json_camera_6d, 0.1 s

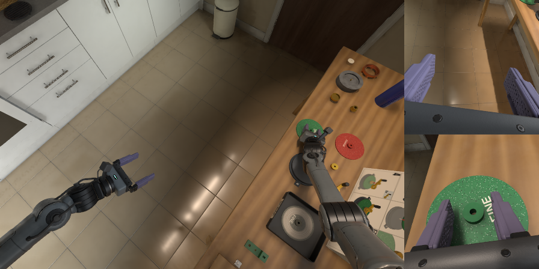R 558 -25 985, 42 -49 77, 87 46 -18, 51. L -220 119 718, 66 -33 67, 66 68 -31, 94. Camera 931, 0 -37 -93
{"right": {"position": [0.558, -0.025, 0.985], "rotation": [0.262, -0.744, -0.615, 0.871, 0.457, -0.182], "gripper": 0.051}, "left": {"position": [-0.220, 0.119, 0.718], "rotation": [0.355, -0.649, -0.673, 0.658, 0.685, -0.313], "gripper": 0.094}}

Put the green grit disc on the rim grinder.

{"right": {"position": [0.558, -0.024, 0.985], "rotation": [0.262, -0.745, -0.614, 0.871, 0.457, -0.183], "gripper": 0.011}, "left": {"position": [-0.220, 0.119, 0.718], "rotation": [0.355, -0.649, -0.673, 0.658, 0.685, -0.314], "gripper": 0.094}}
